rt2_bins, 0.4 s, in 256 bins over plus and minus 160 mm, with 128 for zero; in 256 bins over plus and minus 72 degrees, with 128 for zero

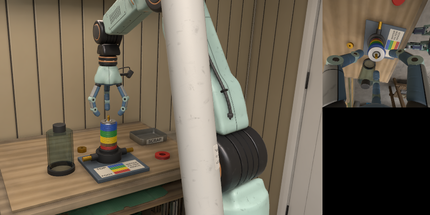R 441 -166 1017, 0 0 -100, -74 67 0, 67, tips 0 -42 146, 36 21 146, -36 21 146. Base. Camera -232 549 1275, 53 -81 -24, -83 -55 4

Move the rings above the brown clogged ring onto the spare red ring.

0 128 128 77 128 128 128 133 128 128 128 128 128 128 128 128 128 128 128 128
